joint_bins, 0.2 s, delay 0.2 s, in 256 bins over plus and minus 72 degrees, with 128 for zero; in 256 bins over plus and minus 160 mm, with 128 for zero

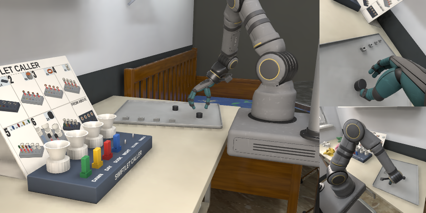R joints 24 28 -35 123 75 54 -133, 341 -230 52, 0 0 -100, 94 34 0, 38, tips 12 14 105, 20 65 105, 6 65 105. Torso joints 532. Base. Camera 68 1139 395, 30 -92 -24, -95 -31 1

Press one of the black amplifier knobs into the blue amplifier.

130 131 130 128 132 128 124 120 128 128 128 128 128 128 128 128 128 128 128 128 128
